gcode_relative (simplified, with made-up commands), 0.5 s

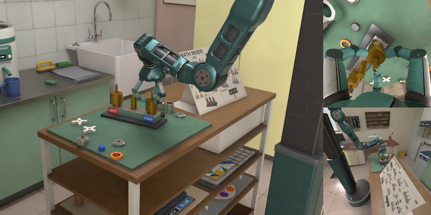R 506 -7 102, 0 0 -100, -40 92 0, 40, tips 0 -32 137, 24 14 136, -23 13 136. Base. Camera -416 900 568, 65 -68 -35, -71 -70 4

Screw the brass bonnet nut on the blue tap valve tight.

G91 G1 X0.6 Y0.0 Z-0.3 A0.0 B0.0 C0.0 S25.6
M100 (thumb) 0.0 1.3 -1.1
M100 (index) -1.8 -0.4 -0.9
M100 (middle) 1.2 -1.1 -1.7
